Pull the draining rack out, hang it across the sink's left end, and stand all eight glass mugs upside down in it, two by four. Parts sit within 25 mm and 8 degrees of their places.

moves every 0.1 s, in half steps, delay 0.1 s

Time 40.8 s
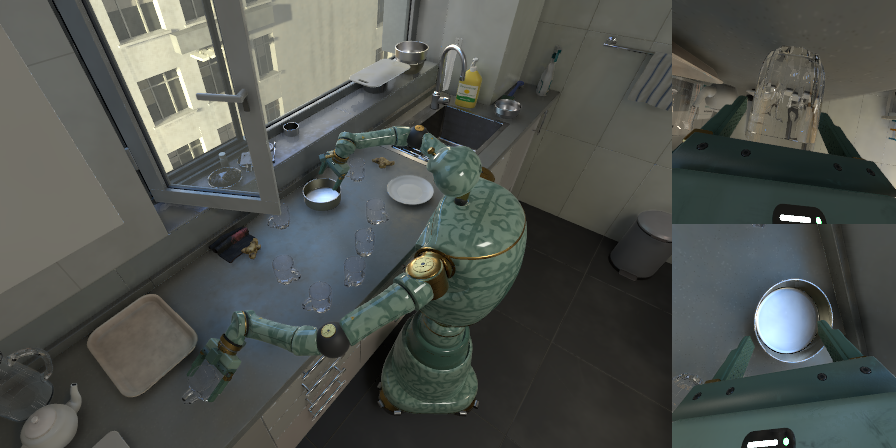C545 R482746568459591507440468574090e576699575 L392767356442550436574500433082e491722368

L502498500502500500490
L502498500500500502490
L502498502500500500490
L500498500500500500500
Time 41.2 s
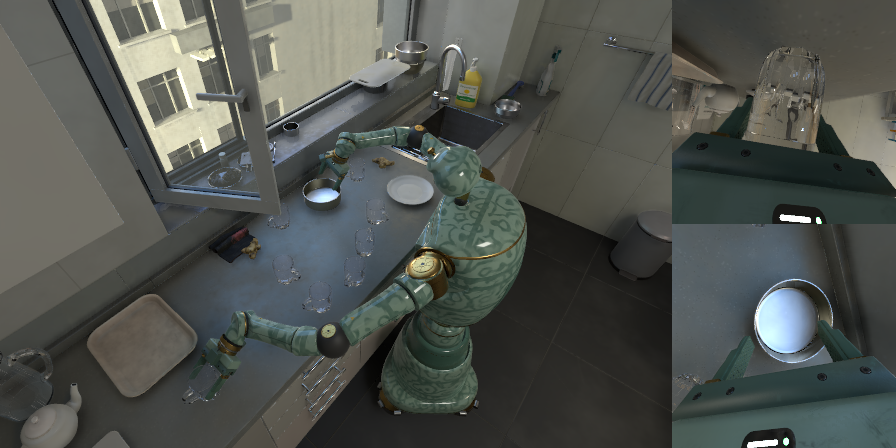C545 R482746568459591507440468574090e576699575 L392767356441550436574500433077e491722368

L500498500
hold
R502498498500500500510 L502496500
R501494492498496502500 L502488500
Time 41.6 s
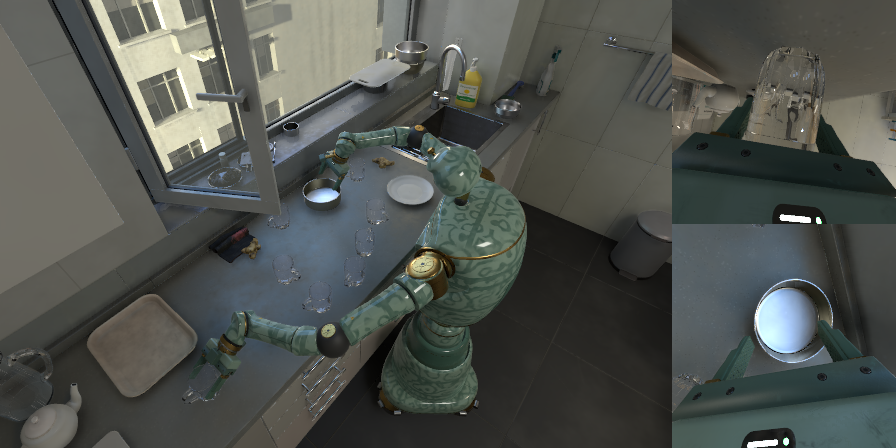C545 R482746568459591507440468574094e576699575 L392767356441550436574500432077e491722368

R500490484499492506500 L502474500
R501482470497488510500 L502454500
R502474456495484513500 L504436502
R503468445493478515500 L507426507504502500500
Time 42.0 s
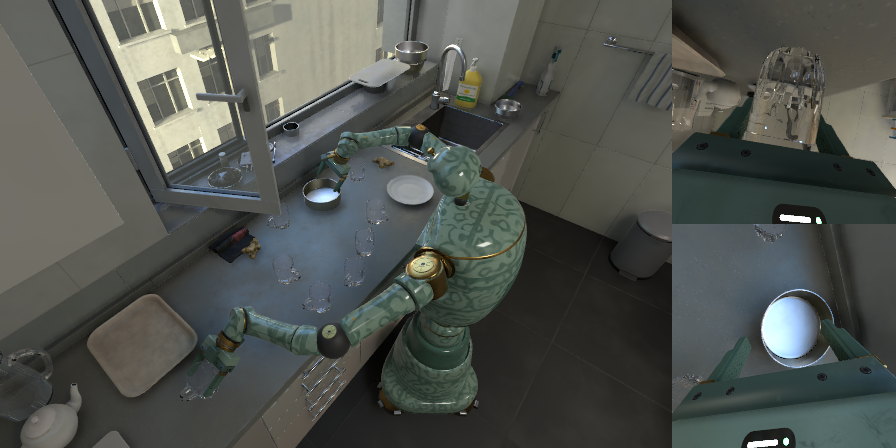C545 R482742561453588501436465569100e579699576 L392758356442550436574500433077e492719366

R502466439492474519500 L512428517508504497500
R500464438492474519500 L522442536516504496500
R500464438492476519500 L532460559525506493500
R502464436492474519500 L542476580535510488500
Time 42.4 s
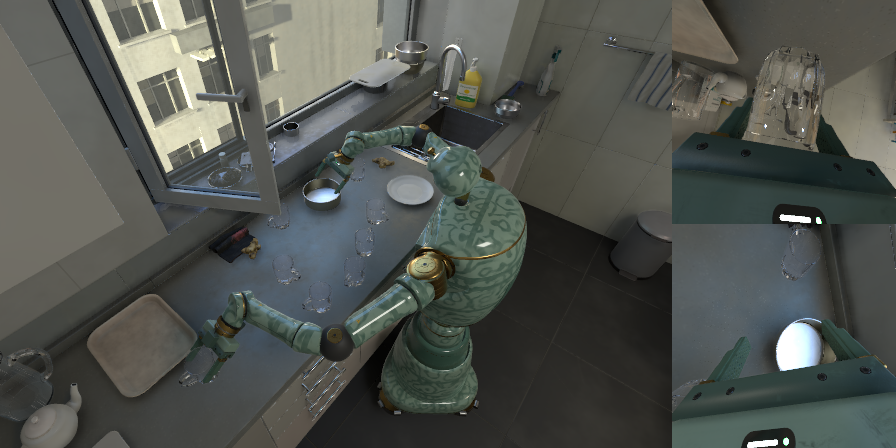C545 R482735547442580486429459558100e582701578 L397746364441560445571506430077e494714362

R502464436492474519500 L550486595541512486500
R502462438492474519500 L555488603545512485500
R504464437492474519500 L555490605545512485500
R504464437492474519500 L555488605545512485500
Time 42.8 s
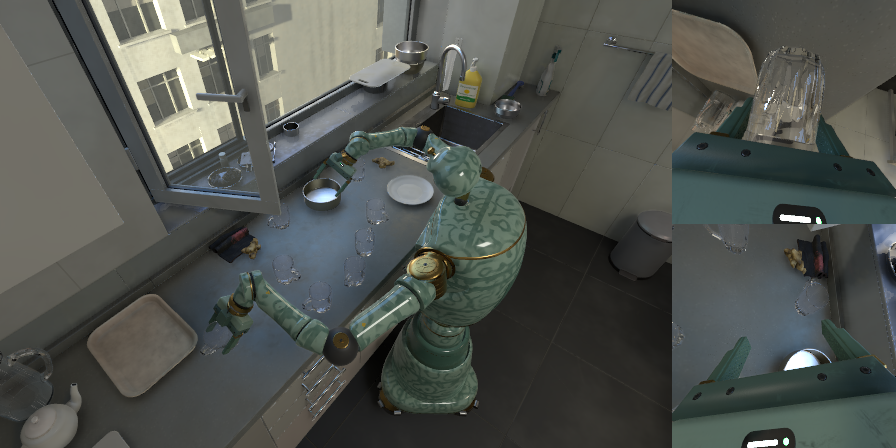C545 R482727533436570469425452545100e582703579 L408743386445579473566521428077e496712358

R504464437492474519500 L555488605547512485500e503486494
R504464435492474519500 L557486605547512485500
R504462435492476519500 L557484605547512485500
R504462435492476519500 L557484607547512485500
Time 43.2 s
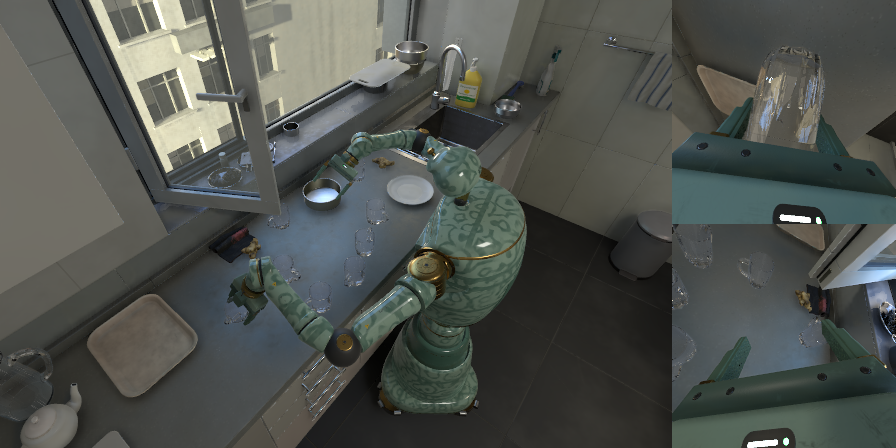C545 R482719519434559453425443534100e580706578 L420741409454588507563539432077e498710357

R504462437492474519500 L559484607547512485500
R504466439494474517500 L559482607545514483500
R502470439494478517500 L559480607547514483500
R495480446493484513500 L559480607547512485500
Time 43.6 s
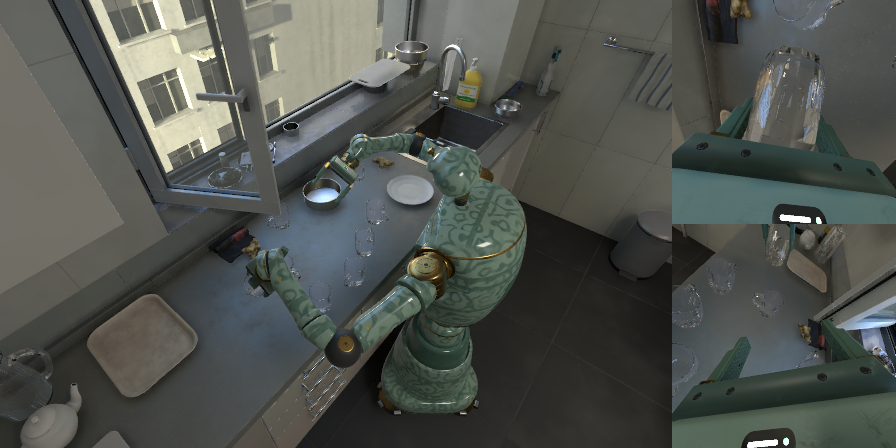C545 R483711505437547438428435523100e576709575 L433737432466585541562553442077e498711357

R489494455497488508500 L559478605547512485500
R489502469498494504500 L559478605547514485500
R490504481498498502500 L559476603547514485500e493510511
R495502490 L559474603547512483500e493512511
